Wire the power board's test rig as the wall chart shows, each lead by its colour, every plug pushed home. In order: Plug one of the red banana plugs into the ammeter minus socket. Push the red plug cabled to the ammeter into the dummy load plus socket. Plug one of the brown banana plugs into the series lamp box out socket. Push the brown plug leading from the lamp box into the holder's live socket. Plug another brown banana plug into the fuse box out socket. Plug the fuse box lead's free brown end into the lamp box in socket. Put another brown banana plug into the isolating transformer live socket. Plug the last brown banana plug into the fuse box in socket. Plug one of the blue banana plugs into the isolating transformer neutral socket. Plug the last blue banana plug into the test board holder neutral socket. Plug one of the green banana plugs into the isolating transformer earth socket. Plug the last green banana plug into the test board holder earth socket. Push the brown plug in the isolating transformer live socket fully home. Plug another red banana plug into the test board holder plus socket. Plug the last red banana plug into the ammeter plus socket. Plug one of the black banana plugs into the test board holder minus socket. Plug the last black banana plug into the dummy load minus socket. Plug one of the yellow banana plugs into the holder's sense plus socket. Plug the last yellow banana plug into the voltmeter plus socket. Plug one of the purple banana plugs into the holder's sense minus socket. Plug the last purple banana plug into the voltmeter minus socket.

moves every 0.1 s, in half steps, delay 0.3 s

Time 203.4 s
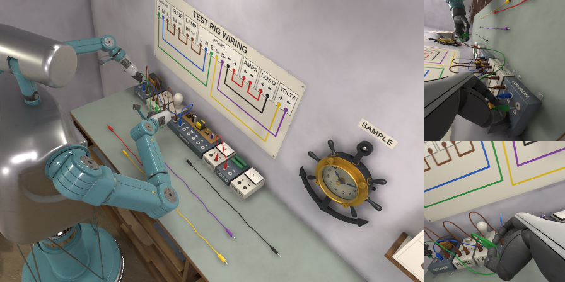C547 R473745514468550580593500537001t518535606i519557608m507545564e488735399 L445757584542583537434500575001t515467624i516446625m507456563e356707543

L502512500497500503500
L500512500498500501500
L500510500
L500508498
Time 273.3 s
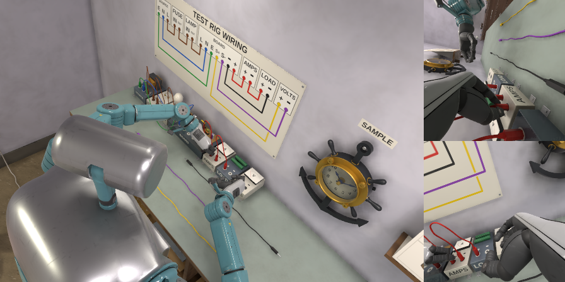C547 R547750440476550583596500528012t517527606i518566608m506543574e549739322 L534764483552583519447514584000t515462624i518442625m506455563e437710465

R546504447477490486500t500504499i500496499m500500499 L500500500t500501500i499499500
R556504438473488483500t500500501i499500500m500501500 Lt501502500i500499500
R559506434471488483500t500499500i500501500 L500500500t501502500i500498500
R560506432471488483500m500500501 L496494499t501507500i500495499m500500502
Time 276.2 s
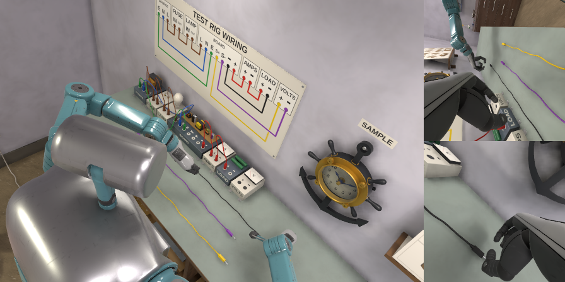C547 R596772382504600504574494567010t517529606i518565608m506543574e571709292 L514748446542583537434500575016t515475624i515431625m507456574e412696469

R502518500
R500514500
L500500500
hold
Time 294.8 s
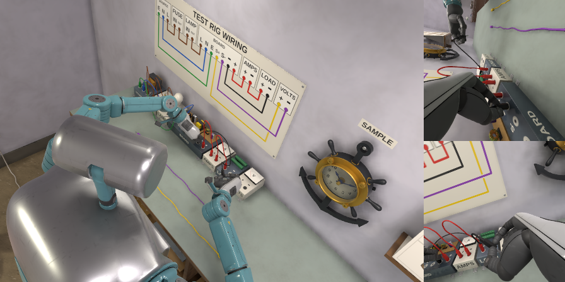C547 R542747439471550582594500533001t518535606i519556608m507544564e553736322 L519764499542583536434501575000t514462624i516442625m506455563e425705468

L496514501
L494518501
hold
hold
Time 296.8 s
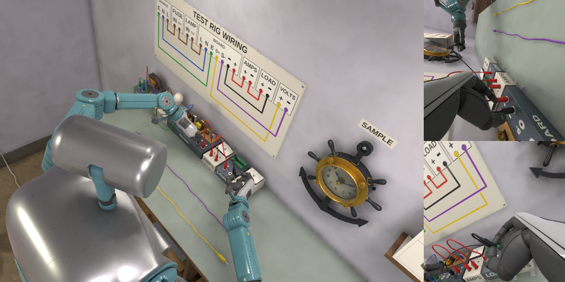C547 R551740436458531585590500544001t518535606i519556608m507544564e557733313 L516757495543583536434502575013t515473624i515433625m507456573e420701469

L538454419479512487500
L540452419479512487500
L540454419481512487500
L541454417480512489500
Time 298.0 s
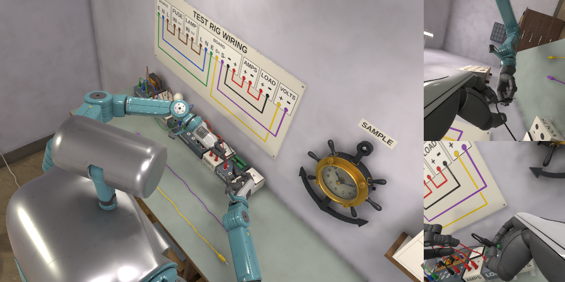C547 R551740436458531585590500544001t518535606i519556608m507544564e557734313 L539728445565575490458547578013t515473624i515433625m507456574e428702469

L530528489e530516489
L522524495e523514491
L513516497500500500500e514510493
L509510498e509506496
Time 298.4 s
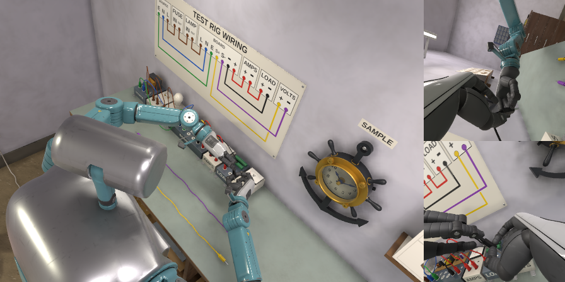C547 R551740436458531585590500544001t518535606i519556608m507544564e557734313 L548731437566573486461550577013t515473624i515433625m507456574e437706467

L504504499
hold
L500500500
hold
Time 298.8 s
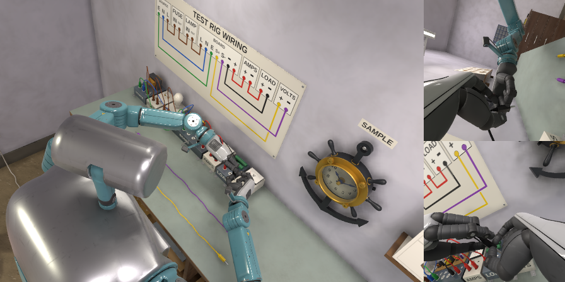C547 R551740436458531585590500544001t518535606i519556608m507544564e557734313 L550734437566573486461550577013t515473624i515433625m507456574e440708465

Lt500497500i500502500
L500500500498500500500t500495500i500504500
L500500500496500499500t500495500
Lt500495500i500504500
Lt500495500i500504500
L500500500t500501500i500504500
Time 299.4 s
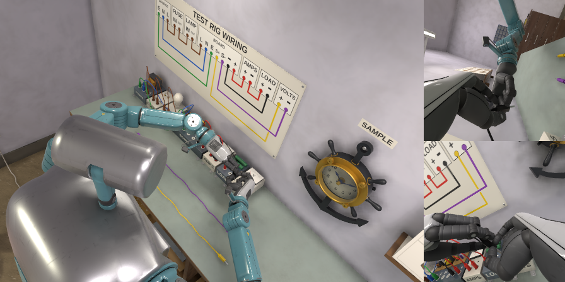C547 R551740436458531585590500544001t518535606i519556608m507544564e557734313 L551734437567573485461551577009t515470624i515436625m507456574e440708465

Lt500501500i500504500
Li500504500
Li500505500
Li500505500
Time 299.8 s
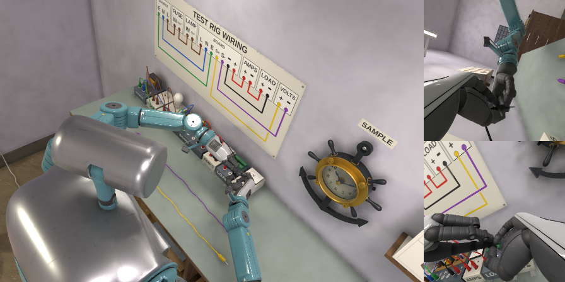C547 R551740436458531585590500544001t518535606i519556607m507544564e557734313 L550734437567573485461552576004t515468625i516440625m507456574e440709465

Li501505500
Lt501494498i501504498
Lt501488497i501508497m500500497
Rt500502499i501497499 Lt501484495i502512494
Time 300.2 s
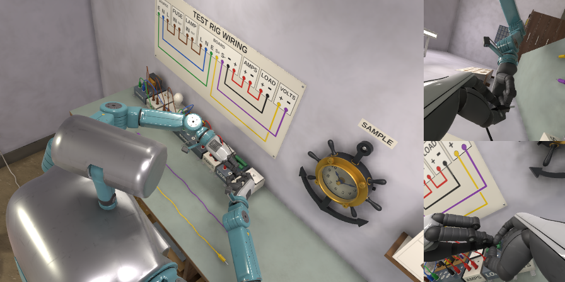C547 R551740436458531585590500544001t518535606i519556608m507544564e557734313 L550734437567573485461552576003t515469625i516444626m507456574e440709465

Rt500501500i500499500 Lt501486496i502512495m500500497
Rt500499500i500501500 Lt501486496i502513495m500500497
Rt500498500i500502500 Lm500500497
Rt500498500i500502500 Lm500500497
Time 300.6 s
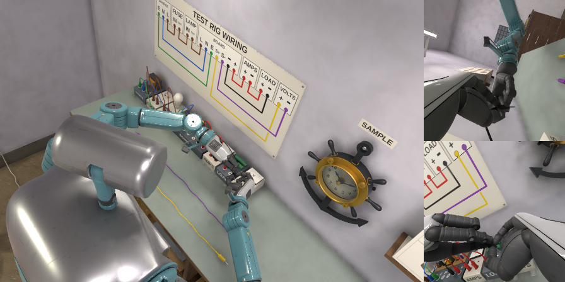C547 R551740436458531585590500544001t518535606i519556608m507544564e557734313 L550734437567573485461552576001t515466624i516445625m507456572e440709465

Rt500497500i499503500
Rt500494501i499508500m500499504 Lt502487496m500500497
Rm500500506
Rt500497500m500500506
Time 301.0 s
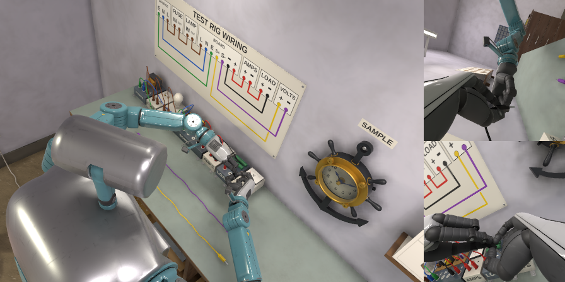C547 R551740436458531585590500544004t518532606i519558608m507544564e557734313 L550734437567573485461552576000t514466624i516445625m507456568e440709465

Rm500500505 Lm500500497
Rm500500504
hold
Ri500501500
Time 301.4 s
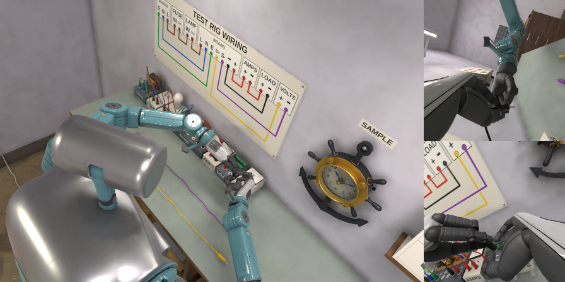C547 R551740436458531585590500544013t517527606i518566608m507544571e557734313 L550734437567573485461552576000t514466624i516445625m507456566e440709465

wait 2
R500500498
R503498495
R508496485 L500502502
R514494477500502500500 L499504504503500503500
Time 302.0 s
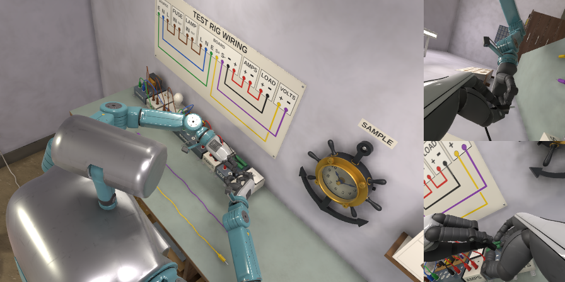C547 R551740436458531585590500544013t518527606i518567608m507544574e557734313 L551734437567573485461552576000t514466624i516445625m507456563e440709465

R524502463495506497500e515486465 L496510507509498504500
R535512451489510495500 L495518513517496508500
R543528443483514494500 L491528520524496512500
R547540444479518493500 L490532524530494513500
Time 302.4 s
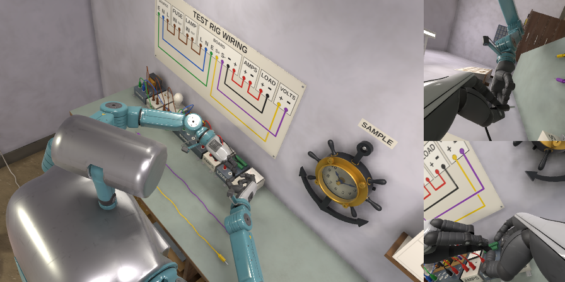C547 R554739433459532586590500543013t518527606i518567608m507544574e558733310 L550735437566574486460550577000t514466624i516445625m507456563e440708465

R542540453481516493500 L489536528532494514500
R531530464485514494500 L489538528531494516500e506454510
R520520478491508496500 L489538528531492516500
R509510490495504497500 L493536529531492516500
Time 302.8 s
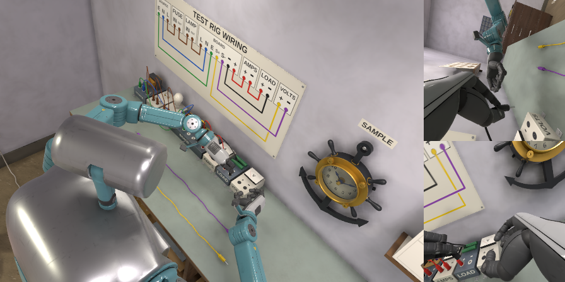C547 R563746421470544585594501533013t518527606i518567608m507544574e561730301 L548741442560580503454532583000t514466624i516445625m507456563e440703467

L499532529526496512500
L507530529518496509500
L518526529511498505500
L528522528
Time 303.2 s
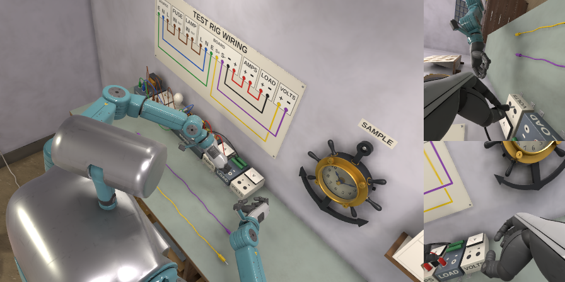C547 R567750417476550583596500528013t518527606i518567608m507544574e561730297 L546749449550583524448507585000t514466624i516445625m507456563e442694468

L529520526
L527516523
L520512517
L514506512
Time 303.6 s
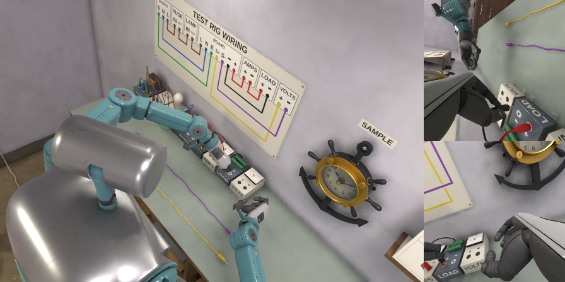C547 R567750417476550583596500528013t518527606i518567608m507544574e561730298 L550755456547583530447500585000t514466624i516445625m507456563e447695466

L507504506
Lt503487496m500499499
L500500500
hold
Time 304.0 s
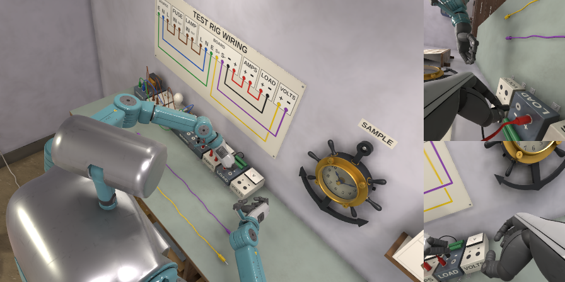C547 R567750417476550583596500528013t518527606i518567608m507544574e561730298 L554757459548583530447500585000t514466624i516445625m507456563e451699464

hold
L500504502498498500500
L500508502496498499500
L498512500496500499500
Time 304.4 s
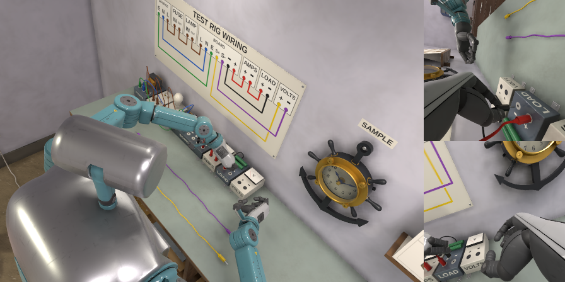C547 R567750417476550583596500528013t518527606i518567608m507544574e561730298 L554757459548583530447500585001t515466624i516445625m507455563e452699464

L499512498
L500510500498500500500
L502508500
L500508500
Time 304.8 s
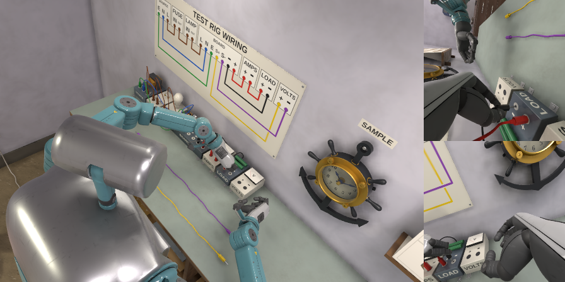C547 R567750417476550583596500528013t518527606i518567608m507544574e561730298 L554759459548583528446502584001t515466624i516445625m507455563e451701464

L500508500
hold
hold
hold
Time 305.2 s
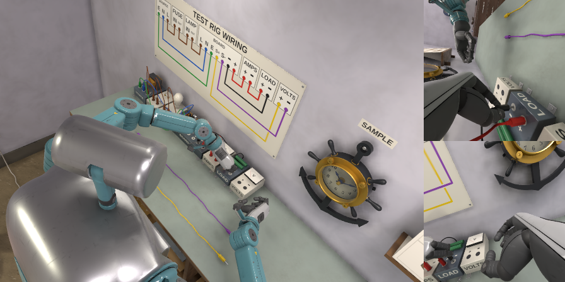C547 R567750417476550583596500528013t518527606i518567608m507544574e561730298 L554760459548583528446503584001t515466624i516445625m507455563e452702463

L498504500502500499500t504481493i504519491m500500501
L498504500503500497500t504477491i505523489
Lt504476491i505524489
L498504500m500500499
L498506500
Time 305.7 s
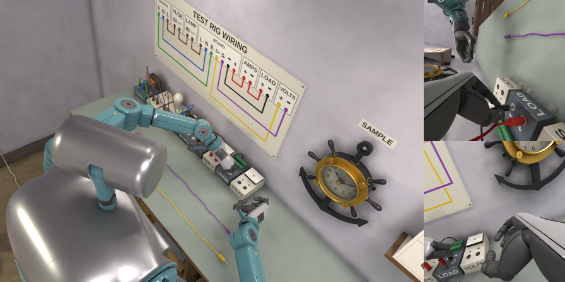C547 R567750417476550583596500528013t518527606i518567608m507544574e561730298 L554761459549583528446503584001t515466624i516445625m507455563e451702463

L498510500
L498516501
L497520503
L495526503
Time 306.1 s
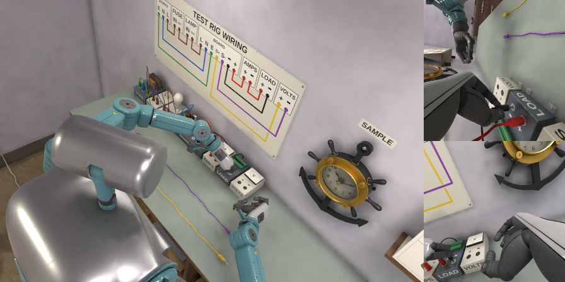C547 R567750417476550583596500528013t518527606i518567608m507544574e561730298 L554761459550582529446503584000t515465624i516445625m507455563e451703463

L495524503e500506498
L493526504
L492528506
L492526508
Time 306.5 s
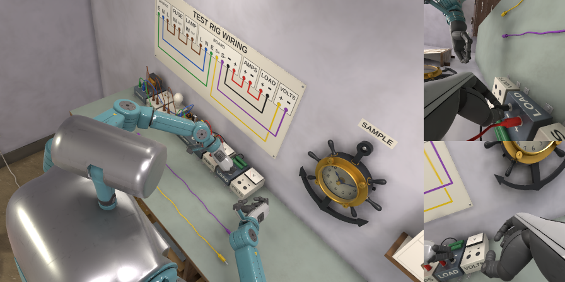C547 R567750417476550583596500528013t518527606i518567608m507544574e561730298 L554763459550582529446503584000t514465624i516445625m507455562e451704463

Lt505476491
L494524507
L496524507
L497524505
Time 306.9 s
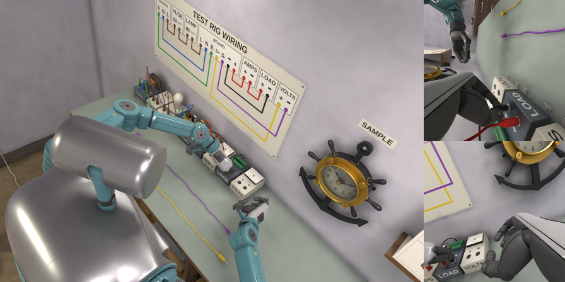C547 R567750416476550583596500528013t518527606i518567608m507544574e561730298 L554763459551581529447504584000t512464624i516445626m507455562e451704463

L497524503
L496524501
hold
L493524502
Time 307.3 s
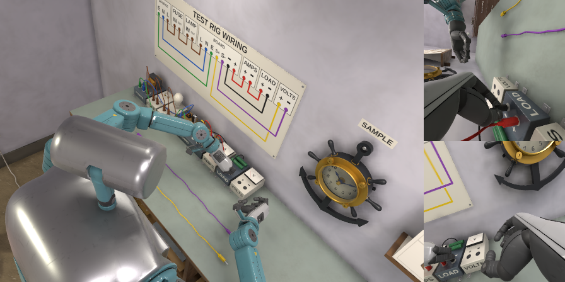C547 R567750416476550583596500528013t518527606i518567608m507544574e560730298 L554764459551581529446504584000t511464624i516444626m507455562e451705463

L491524504
L490524506
hold
L492524508
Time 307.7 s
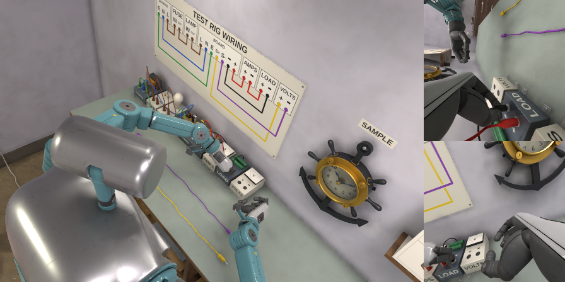C547 R567750417476550583596500528013t518527606i518567608m507544574e561730298 L554764459551581529446504584000t510464624i516445626m507455562e451705463

L493524511
L494524509
L495524505
hold
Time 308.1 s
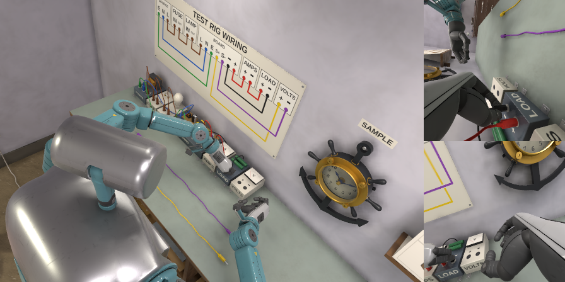C547 R567750416476550583596500528013t518527606i518567608m507544574e561730298 L553764459551581529447504584000t509463623i516444626m507455562e450705463

hold
L499514504
L500506502
hold
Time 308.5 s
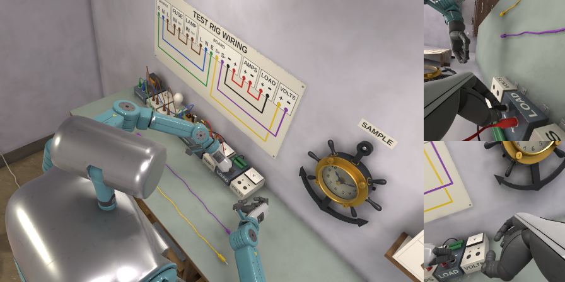C547 R567750417476550583596499528013t518527606i518567608m507544574e561730298 L553764459551581529447504584000t509463623i516444626m507455562e450705463

L499514504
L497518505
L494522507
L494524509
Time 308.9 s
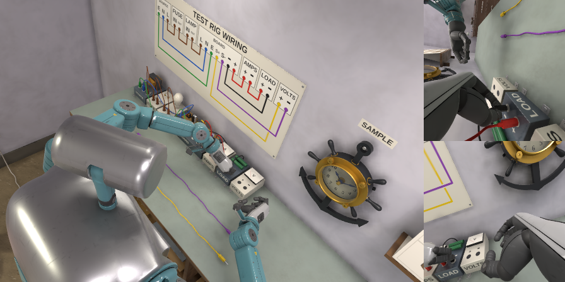C547 R567750417476550583596500528013t518527606i518567608m507544574e561730298 L554764459550582529446503584000t510464624i516444626m507455562e451704463

R501502502 L494522509
hold
L498522508
L499524506
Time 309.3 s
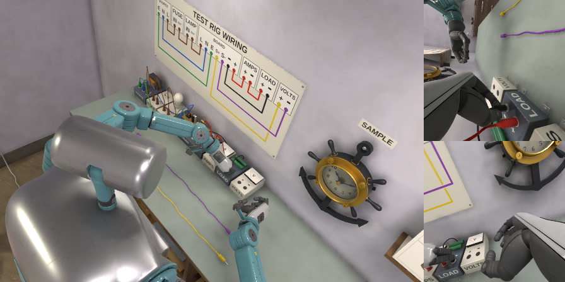C547 R567750416476550583596499528013t518527606i518567608m507544574e561730298 L554764459551581529447504584000t509463623i516444626m507455562e450705463

hold
L497518503
L496518501
hold
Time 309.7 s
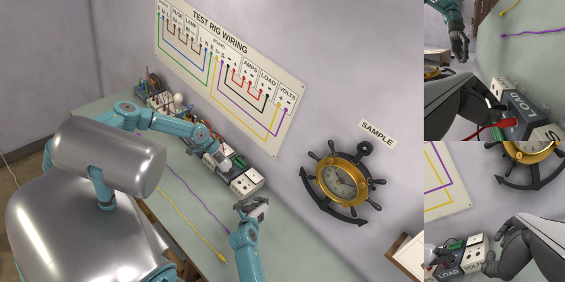C547 R567750417476550583596500528013t518527606i518567608m507544574e561730298 L554765459550582528447504584000t509463623i516444626m507455562e451706462

L493518502
L491518504
L492518506
L492520508
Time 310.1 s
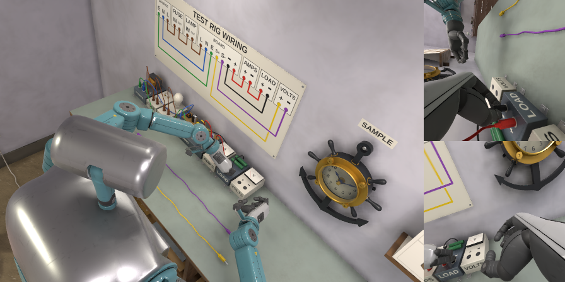C547 R567750417476550583596500528013t518527606i518567608m507544574e561730298 L554765459550581529446504584000t509463623i516444626m507455562e451706462

L494520509
hold
L495520505
hold
hold
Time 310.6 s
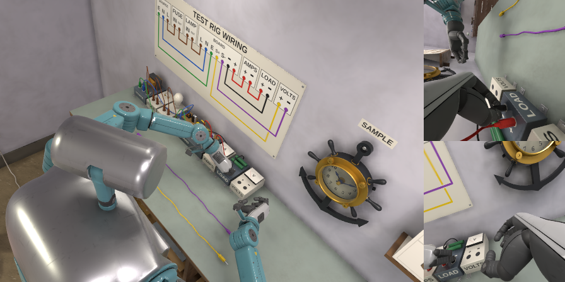C547 R567750417476550583596500528013t518527606i518567608m507544574e561730298 L553765459551581528447504584000t509463623i516444626m507455562e450706462

L497512503
L500506502
L501498502
L502494500
L502494500
hold
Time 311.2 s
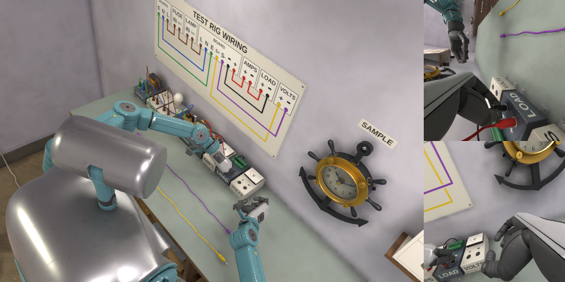C547 R567750417476550583596500528013t518527606i518567608m507544574e561730298 L554765459550582529446503584000t510463623i516444626m507455562e451705462

hold
hold
L500494500
L500492500t505477490
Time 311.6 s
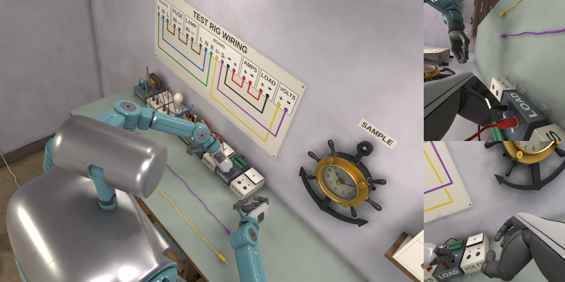C547 R567750417476550583596500528013t518527606i518567608m507544574e561730298 L554764459549582529446503584000t511464624i516444626m507455562e451705463

L502492500
hold
hold
hold
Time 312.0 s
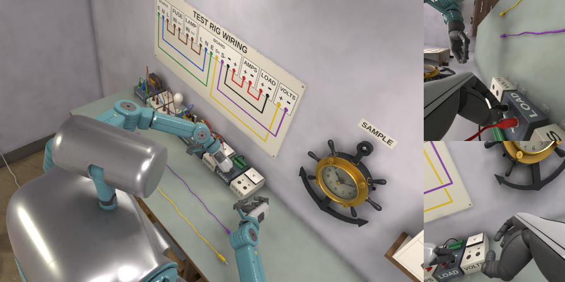C547 R567750417476550583596500528013t518527606i518567608m507544574e561730298 L554764459549582529446503584000t511464624i516445626m507455562e451705463

R496502493496498499500t500502500i500498500 Lt502488496i502513495
R492502484493498496500t500507498i501493497m500500498e511484490 L500494500t499500500i500501500
R488504472486496490500t500502499i500498499m499500500 Lt500501500i500499500
R482506463480492489500t501507497i501494497m500500498 L498498500t499501500i500498500
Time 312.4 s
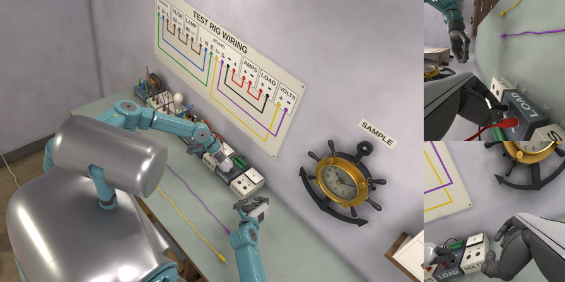C547 R567750417476550583596500528013t518527606i518567608m507544574e561730298 L554764459549582529446503584000t512464624i516445626m507455562e451705462

R479508458475490486500t500498501i499502501m500500502 Lt500501499i500498499
R478508455473490485500 Lt500502500i500498500
R478508455475492486500i499503502m500500502 L495498497t502508500i499490499m500501504e497490505
R478508454475492486500 L489490495t503512500i499490500e492482508
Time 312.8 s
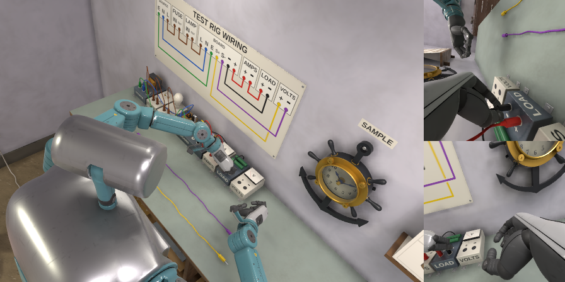C547 R564751411476559577595497531006t518532605i518562606m506544573e563726295 L554763459550582529446503584003t512467624i516442626m507455562e451704463

R478508454473490485500 L483476492t504511500m499501508
R476508455473490485500 L474464488m499500505
R477512457473490485500 L461460482t502503501m500499504
R477514457475490486500 L448458475t500497501m500500502
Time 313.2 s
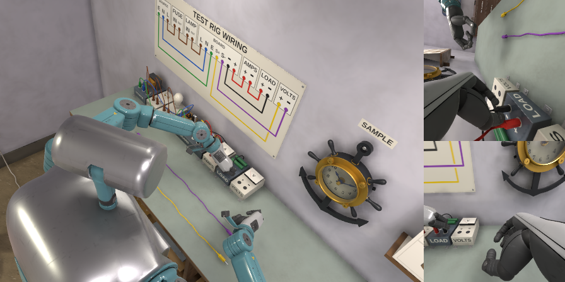C547 R560753401479575563592493538009t518530606i518564607m506544574e566721291 L553762458549582529446503584012t513473624i515435625m507456565e450702464

R479518460475492486500 L433460469m500500502
R478522462473492485500e506494508 L420462464500498502500t499496500m500500502e429452520
R480524464473490485500 L413464462m500500502
R482526465475490486500 L409466461500496502500m500500502
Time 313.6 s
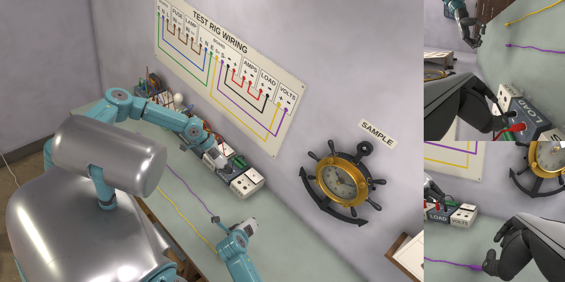C547 R555756391485588546588492546010t518530606i518564608m506544574e567718289 L545754455549582529446503584020t516479624i515431626m506456571e442695468

R480528464475492486500 L407478459500494502500
R479528466473492485500 L409488459500490502500
R481528467475492486500 L411502460501486502500
R483524469477492486500 L418512464501484504500
